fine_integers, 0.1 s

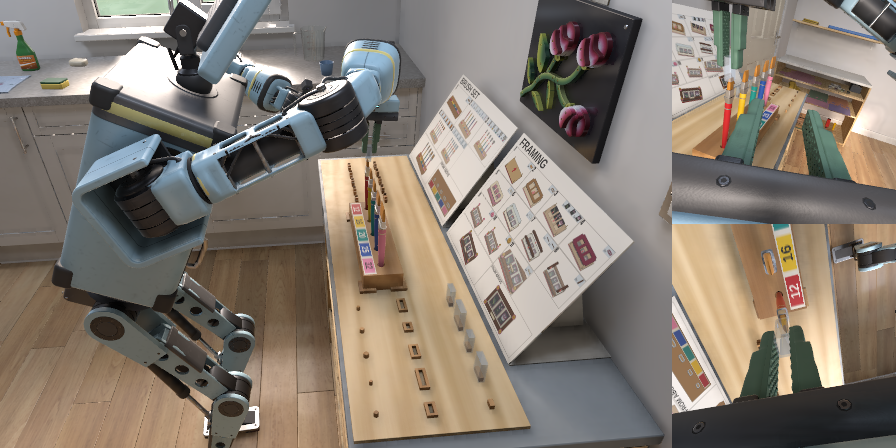R 476 68 1070, -8 -3 -100, -100 1 8, 12. L 356 195 1066, 25 -97 4, -97 -25 1, 36. Base. Camera 318 -989 1559, 6 83 -55, 100 -9 -2
47553,6795,107011,21570,-21760,-505,1175,35603,19530,106614,13630,-10527,14070,3568,0,0,0

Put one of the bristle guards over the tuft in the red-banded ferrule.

47731,6985,106204,21232,-21430,-645,0,35593,19507,106621,13626,-10529,14071,3568,3,-2,0
